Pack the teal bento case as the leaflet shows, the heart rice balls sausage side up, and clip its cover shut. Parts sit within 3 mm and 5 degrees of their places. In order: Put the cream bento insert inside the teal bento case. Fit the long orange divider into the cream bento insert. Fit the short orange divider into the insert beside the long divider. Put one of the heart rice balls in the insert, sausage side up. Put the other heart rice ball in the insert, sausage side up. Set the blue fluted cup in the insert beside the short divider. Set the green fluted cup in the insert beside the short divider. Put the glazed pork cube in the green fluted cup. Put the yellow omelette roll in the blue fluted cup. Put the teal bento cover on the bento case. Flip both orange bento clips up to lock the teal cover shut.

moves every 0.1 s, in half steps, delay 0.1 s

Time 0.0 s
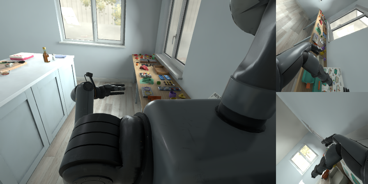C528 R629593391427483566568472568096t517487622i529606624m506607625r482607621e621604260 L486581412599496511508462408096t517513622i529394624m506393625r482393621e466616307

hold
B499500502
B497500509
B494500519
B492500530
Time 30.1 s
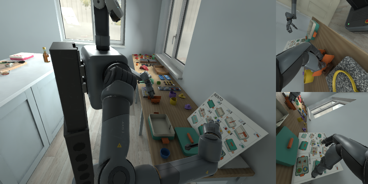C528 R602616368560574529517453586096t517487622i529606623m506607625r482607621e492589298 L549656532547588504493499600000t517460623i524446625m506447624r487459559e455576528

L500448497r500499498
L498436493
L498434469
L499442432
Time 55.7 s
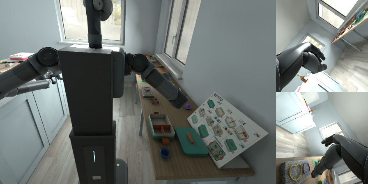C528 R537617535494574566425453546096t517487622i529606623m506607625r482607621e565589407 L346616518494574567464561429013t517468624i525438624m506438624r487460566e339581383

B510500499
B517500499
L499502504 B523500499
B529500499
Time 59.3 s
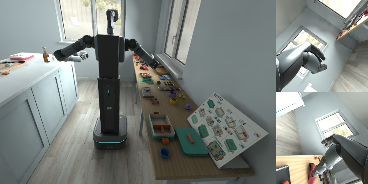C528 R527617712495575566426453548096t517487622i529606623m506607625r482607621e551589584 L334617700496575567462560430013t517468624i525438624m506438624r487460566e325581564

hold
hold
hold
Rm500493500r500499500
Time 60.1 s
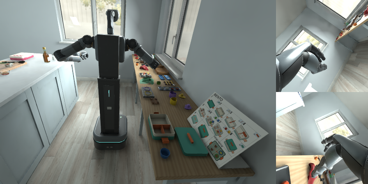C528 R527617712495574567426453548080t517487622i529606624m506561610r485569617e551589583 L334617699495574567462561430013t517468624i525438624m506438624r487460566e325581564

Rr501485460
Rm500497491
Rm500499494r500500495
Rt500503501i499492502m500500496r500500498
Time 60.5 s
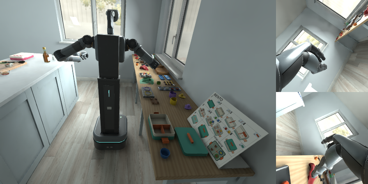C528 R527617712495574567426453548071t517487622i529605624m506543578r487540568e551589583 L334617699495574567462561430013t517468624i525438624m506438624r487460566e325581564

R501504499497494495500t500508502i499490502
R504508496495486490500t500511502
R505512494492478485500t500504501
R505516491489470479500t500512503i499485501m500500498r500500498
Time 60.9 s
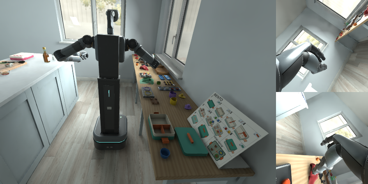C528 R527618711494576564421457544057t517496624i528595625m506544575r487540567e552587585 L334617699495574567462561430013t517468624i525438624m506438624r487460566e325581564

R506520490486462477500t500501500i500500499m500500499r500500499
R508522488484456475500t500513501i499490501m500500498r500500498
R509522487484452475500t500494498i501507499m500500501r500500501
R509524487484452475500t500496499i500501500
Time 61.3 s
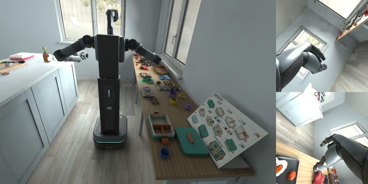C528 R528623708491584554405477521045t517504625i527588626m506544573r487540565e558580593 L334617699495574567462561430013t517468624i525438624m506438624r487460566e325581564

R511524488484452478500t500507501i499491500m500500499r500500499
R508524488486450480500t500499499i500503499m500500501r500500501
R508524488485448481500t500503500i500498500m500500499r500500499
R508524488486448482500t500494498i501509499m500500501r500500501
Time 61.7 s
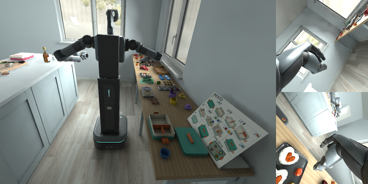C528 R530627705488589543401491491043t517504625i527585626m506544574r487540566e561574606 L334617699495574567462561430013t517468624i525438624m506438624r487460566e325581564

R508524488486448485500t500496499
R509526487488448487500
R509528487488446489500
R508530488488446492500i500501500
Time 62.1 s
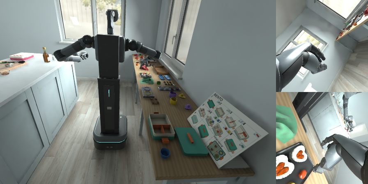C528 R532634702484595527414500449053t517499624i528593625m506544575r487540566e560572619 L334617699495574567462560430013t517468624i525438624m506438624r487460566e325581564

R506534490488446492500
R508538488490448494500
R506540490493454496500
R505544491494462498500
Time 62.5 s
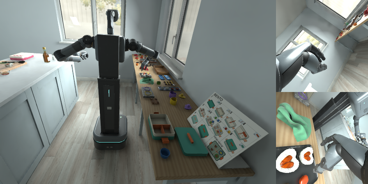C528 R534642699481597513440499420054t517498624i528594625m506544575r487540567e556575631 L334617699495574567462560430013t517468624i525438624m506438624r487460566e325581564

R504544493496474499500
R501538496496484499500
R500524497499492499500
R500510500
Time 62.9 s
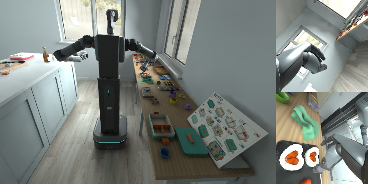C528 R535650697480598506456496410054t517498624i528594625m506544575r487540567e552578638 L334617699495574567462560430013t517468624i525438624m506438624r487460566e325581564

hold
R500500500
hold
hold
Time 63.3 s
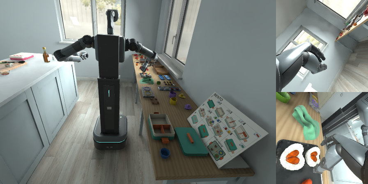C528 R535651697480598506456496410054t517498624i528594625m506544575r487540567e552578638 L334617699495574567462561430013t517468624i525438624m506438624r487460566e325581564

R500512494
R498524490501500501500
R499530492
R500528497
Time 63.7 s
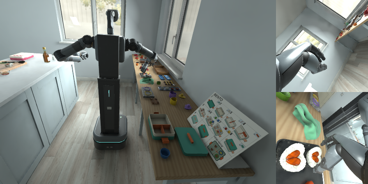C528 R535654696479598507456497410054t517498624i528594625m506544575r487540567e551579637 L334617699495574567462561430013t517468624i525438624m506438624r487460566e325581564

R500526500
R500520500
R500510500
hold
